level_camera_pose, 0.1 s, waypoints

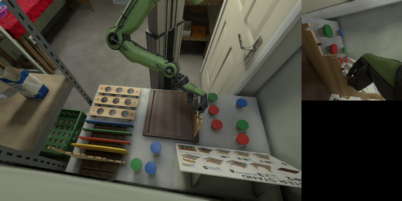R 177 607 305, 4 68 -74, 98 -15 -9, 0, tips 15 39 124, 24 53 125, 4 54 124, -10 41 61. Base. Camera 741, -5 85 52, 100 6 0
R544652326504568426598485491000t500500500i500500500m500500500r500500500 B500500500

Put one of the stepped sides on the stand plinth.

R544653326504568427598485491000t507540476i495481490m500481488r500500499
